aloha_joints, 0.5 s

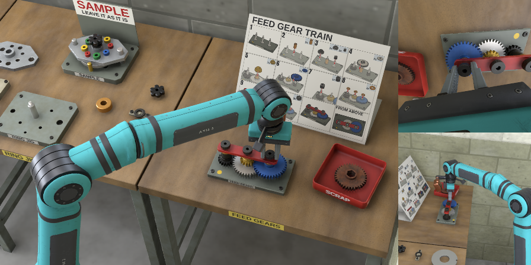R joints 44 9 90 0 81 -54, 559 -475 97, 0 0 -100, -17 98 0, 27. Camera -524 -809 1565, 57 29 -77, 36 -93 -8
[0.763, 0.156, 1.563, 0.003, 1.422, -0.937, 0.24]

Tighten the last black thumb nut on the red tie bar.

[0.764, 0.154, 1.565, 0.004, 1.420, 0.295, 0.20]
